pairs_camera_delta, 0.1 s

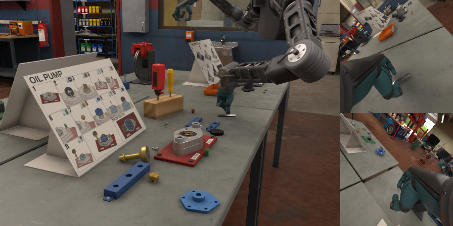R 71 -517 1812, -1 96 30, -100 -3 4, 13, tips 17 27 107, 17 67 108, 6 43 74, -10 41 66. L 245 3 1395, -1 96 29, 3 29 -96, 10, tips 17 -29 106, 18 -65 108, 6 -43 75, -10 -40 66. Base. Camera 417, 1 -96 -29

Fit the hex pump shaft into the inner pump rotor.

R: position x=+0 y=+0 z=+0 | L: position x=+1 y=+3 z=+1 grip=+1 thumb thumb_x=+0 thumb_y=+0 thumb_z=+0 index index_x=+0 index_y=+0 index_z=-1 middle middle_x=+0 middle_y=+0 middle_z=+0 ring ring_x=+0 ring_y=+0 ring_z=+0
